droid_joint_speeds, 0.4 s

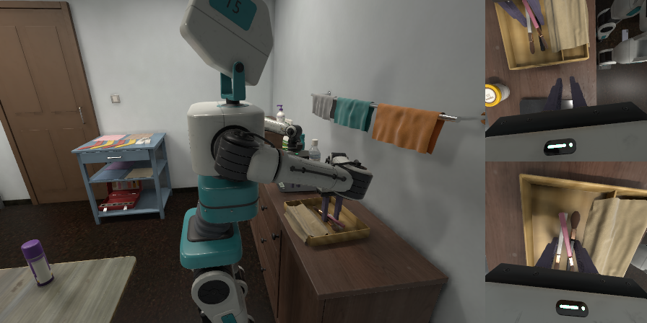R joints 73 2 -92 69 -105 81 -22, 473 39 21, 0 0 -100, -100 -1 0, 43. L joints 71 66 -83 117 -92 74 -37, 386 231 91, -1 -24 -97, -100 -5 2, 20. Torso joints 395. Base. Camera -10 -725 588, 14 93 -35, 99 -15 -2

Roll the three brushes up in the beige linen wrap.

[0.00, 0.00, 0.00, 0.00, 0.00, 0.00, 0.00, 0.71, 0.00, 0.00, 0.00, 0.00, 0.00, 0.00, 0.00, 0.84, 0.000, 0.000, 0.000, 0.000]
